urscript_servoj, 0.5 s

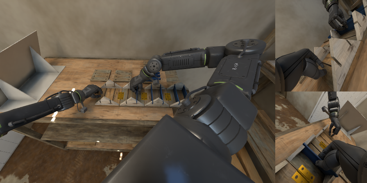R joints 25 94 -44 124 100 -40 -27, 383 -316 59, -4 -1 -100, 64 76 -4, 0, tips 13 30 104, 18 43 106, 4 43 104, -11 41 102, -23 41 91. L joints 92 4 -126 74 44 11 54, 534 -163 37, 10 -41 -91, -22 88 -42, 0, tips 13 -30 104, 13 -49 105, 5 -37 62, -8 -34 56, -18 -33 50. Torso joints 722. Base. Head -44 50. Camera 106 -56 527, 46 -44 -77, -70 -72 0
servoj([0.4326, 1.6432, -0.7652, 2.1560, 1.7367, -0.7014, -0.4713]) # right
rq_move(255) # right
set_thumb([0.013, 0.030, 0.104]) # right
set_index([0.018, 0.043, 0.106]) # right
set_middle([0.004, 0.043, 0.104]) # right
set_ring([-0.011, 0.041, 0.102]) # right
set_little([-0.023, 0.041, 0.091]) # right
servoj([1.5976, 0.0766, -2.2002, 1.2948, 0.7648, 0.1909, 0.9349]) # left
rq_move(255) # left
set_thumb([0.013, -0.030, 0.104]) # left
set_index([0.013, -0.049, 0.105]) # left
set_middle([0.005, -0.037, 0.062]) # left
set_ring([-0.008, -0.034, 0.056]) # left
set_little([-0.018, -0.033, 0.050]) # left
set_torso([0.722])
set_base([0.000, 0.000, 0.0000])
set_head([-0.7732, 0.8802])

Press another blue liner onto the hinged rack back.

servoj([0.4199, 1.6339, -0.7799, 2.1451, 1.7295, -0.6778, -0.4873]) # right
set_thumb([0.015, 0.050, 0.096]) # right
set_index([0.017, 0.034, 0.101]) # right
set_middle([0.004, 0.042, 0.103]) # right
set_ring([-0.010, 0.038, 0.101]) # right
servoj([1.5896, 0.0730, -2.2033, 1.2846, 0.7628, 0.1941, 0.9331]) # left
rq_move(215) # left
set_thumb([0.011, -0.018, 0.106]) # left
set_middle([0.005, -0.036, 0.062]) # left
set_base([0.000, 0.000, 0.0003])
